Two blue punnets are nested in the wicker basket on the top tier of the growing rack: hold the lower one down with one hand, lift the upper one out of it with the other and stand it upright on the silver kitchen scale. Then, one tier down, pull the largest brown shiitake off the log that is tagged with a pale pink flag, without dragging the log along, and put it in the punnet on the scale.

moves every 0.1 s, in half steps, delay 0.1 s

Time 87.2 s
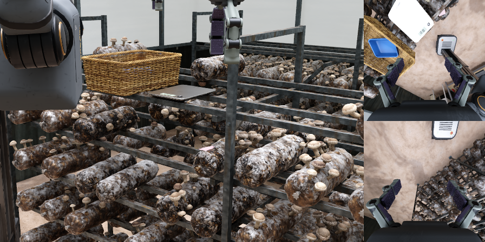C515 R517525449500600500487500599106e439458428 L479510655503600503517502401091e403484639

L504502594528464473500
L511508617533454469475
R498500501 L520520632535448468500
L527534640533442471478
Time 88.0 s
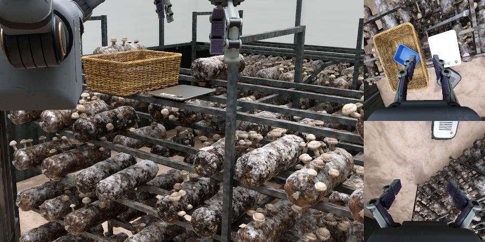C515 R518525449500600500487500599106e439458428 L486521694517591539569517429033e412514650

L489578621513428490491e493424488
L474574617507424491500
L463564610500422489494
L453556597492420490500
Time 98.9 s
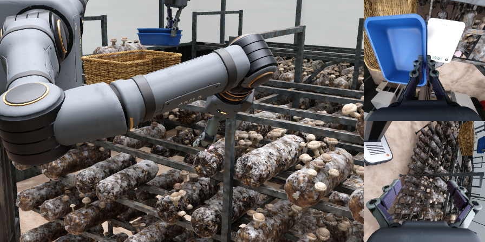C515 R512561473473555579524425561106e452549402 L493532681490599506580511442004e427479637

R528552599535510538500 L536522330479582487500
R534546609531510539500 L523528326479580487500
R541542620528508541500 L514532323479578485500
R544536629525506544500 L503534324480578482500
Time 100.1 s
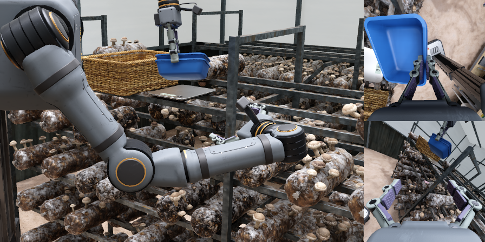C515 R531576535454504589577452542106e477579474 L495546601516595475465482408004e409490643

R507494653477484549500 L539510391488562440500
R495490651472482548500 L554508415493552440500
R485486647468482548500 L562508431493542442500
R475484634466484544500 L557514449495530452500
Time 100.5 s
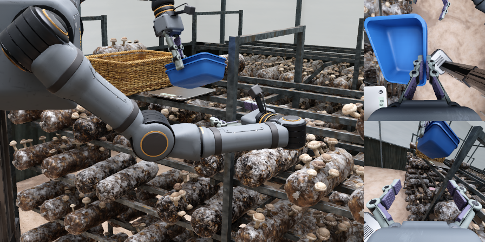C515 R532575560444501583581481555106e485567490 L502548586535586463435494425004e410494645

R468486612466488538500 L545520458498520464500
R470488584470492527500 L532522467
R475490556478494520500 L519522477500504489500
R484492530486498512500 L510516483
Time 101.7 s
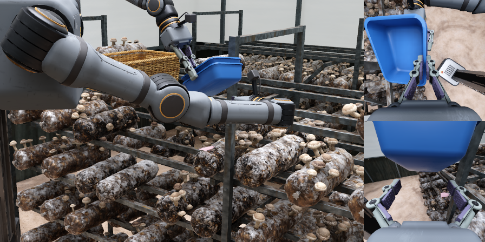C515 R527573578437504578577510562106e490554500 L509553580545579459428505431004e415481639

hold
hold
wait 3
L496502495
L497510493
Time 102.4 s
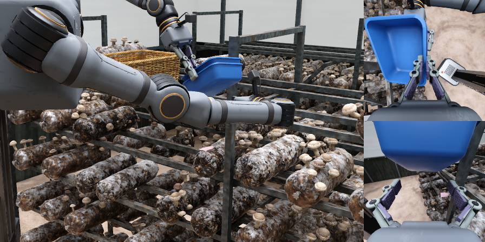C515 R527573578437504578578510562106e490554500 L509553580545579459428505431004e415481639

L501520487
L504528483
L507532480
L509532479500500500500
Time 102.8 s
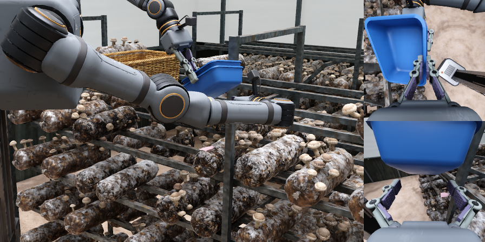C515 R527573579437504578578510562106e490554500 L510556579545579459428505431004e420473633

L507528484
L505522491
hold
hold
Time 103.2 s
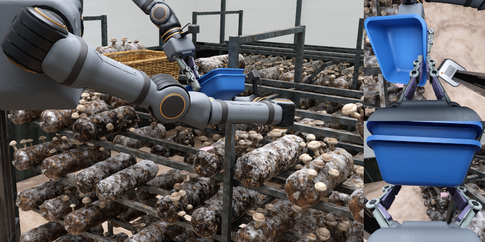C515 R527573578437504578578510562106e490554500 L512561576544580459428504431004e427467627

hold
L495498498
hold
R495496493500500500493
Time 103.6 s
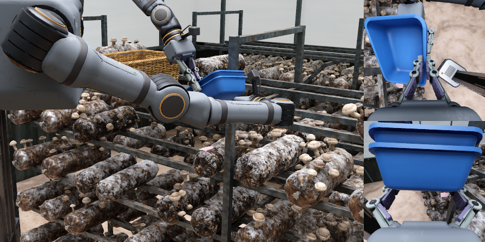C515 R527573579437504578578510562106e490554500 L512561576545579459428504431004e427467627

hold
hold
hold
hold
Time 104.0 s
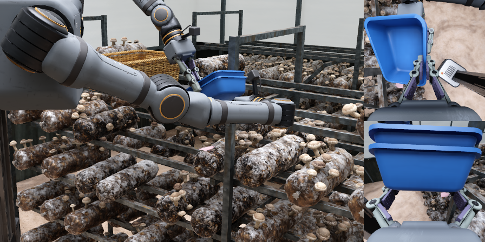C515 R527573578437504578577510562106e490554500 L512561576544579459428504431004e427466627

hold
hold
hold
hold
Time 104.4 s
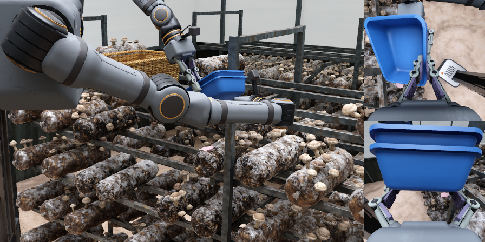C515 R527573578437504577577510563103e490554500 L512561576545579459428505431004e427466626

R495496498500502500496
hold
hold
hold
hold
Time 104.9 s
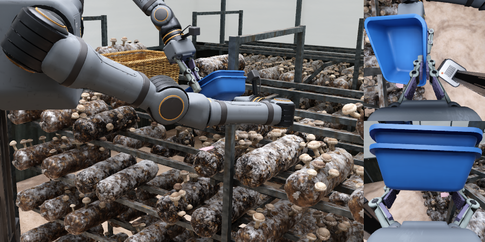C515 R526573578437504578578510562103e489555500 L512561576544579459428504431004e427466627

R497498497 L497498499500500500513
hold
hold
hold
R494496496 L495498498
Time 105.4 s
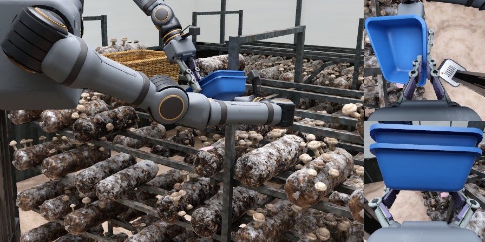C515 R527573578438504578578510562103e489554500 L512561576544580459428504431017e427466626

hold
hold
L492492501
L489486505
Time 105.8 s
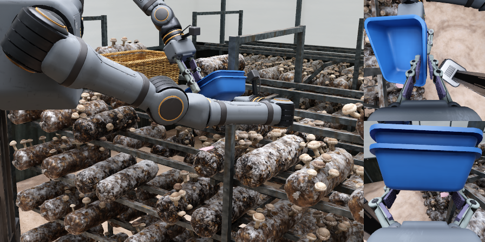C515 R527573578438504578578510562103e489555500 L512561576544580459428504431017e427466626

L489480509
L487480512
hold
L491492504
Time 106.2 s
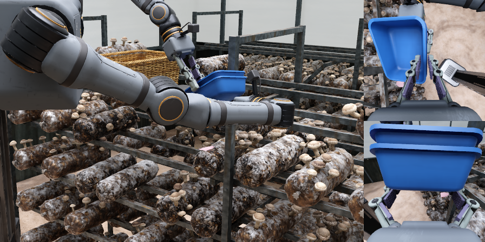C515 R527573578438504578578510562103e489555500 L511559578544579458428504431017e422472632

hold
hold
L497498497
L497498499500500500482
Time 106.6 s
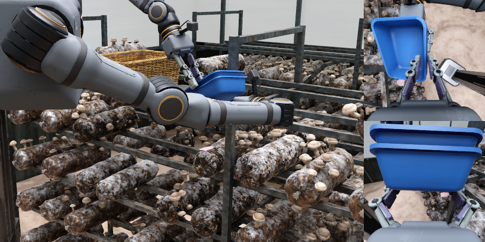C515 R527573578438504578578510562103e489555500 L510558578544579459428504431017e421473633

L496498500
hold
hold
hold
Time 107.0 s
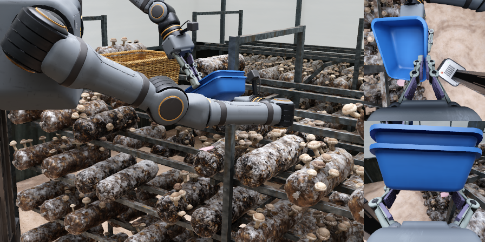C515 R526573578437504578578510562103e489555500 L511558578544579458428504431002e421473633

hold
hold
hold
hold
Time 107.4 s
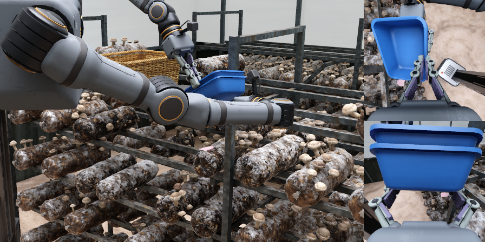C515 R526573578437504578578510562102e489555500 L511558578544579459428504431001e421473633

hold
L496498500
hold
hold
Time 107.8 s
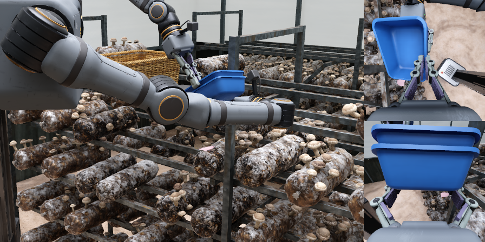C515 R526573578437504578578510562100e489555500 L511558578544580459428504431001e421473633

hold
L492494501
L491486504
L484474509
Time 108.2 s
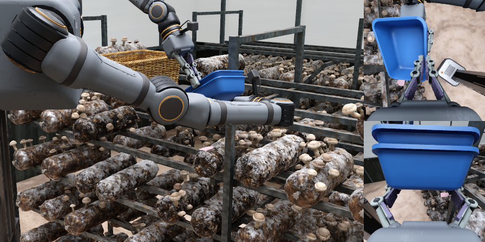C515 R527573578437504578578510562100e489555500 L510558579544579459428504431001e420475635

L480464515498502501500
L478456520
L475452530502498504500
L470456536505492511500e478662552
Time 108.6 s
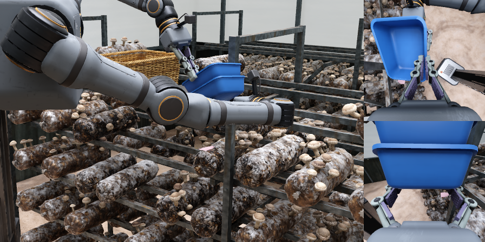C515 R526573578437504578578510562099e489555500 L508552581544579457427503431001e413493645

L461464542508486520500e494656539
L447478550510480535500e516652524
R496496495500500500495 L435490557512474545500e550666512
R496496495 L430504572516466554500e570668497
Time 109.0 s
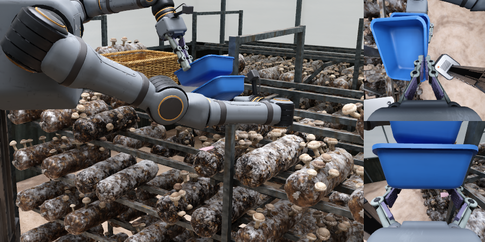C515 R527573578438504578578510562099e489555500 L502547589535586464434496425001e414517650

L431516589520458559500e582652484
L449526612524450557500e571618477
L470532631527446549500e548578480
L490532638528448536500e520540490
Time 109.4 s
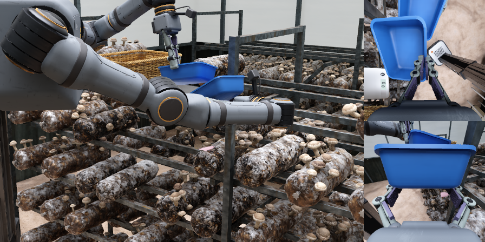C515 R527573578438504578578511562097e489555500 L494550605515597480456488411002e424537648

L497522607522462521500e505514496
L496512564
hold
hold
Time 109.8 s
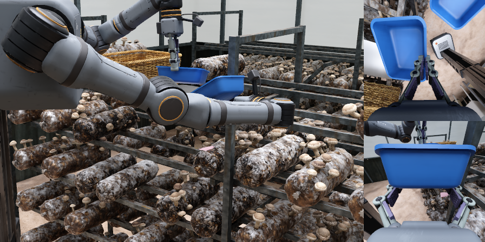C515 R527573579438504578578511562096e489555500 L495553619508599491473493404002e424537648

hold
hold
hold
hold
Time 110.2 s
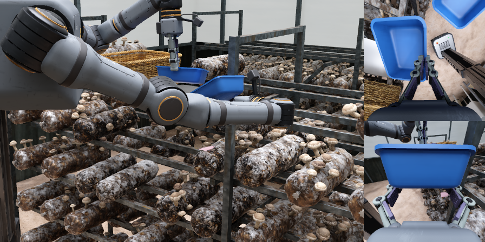C515 R527573578438504578578510562097e489555500 L495553619508599491473494404002e424537648

L501502508502496499500
L507508523503492497500
L519518553507484495500
L530526583512478493500
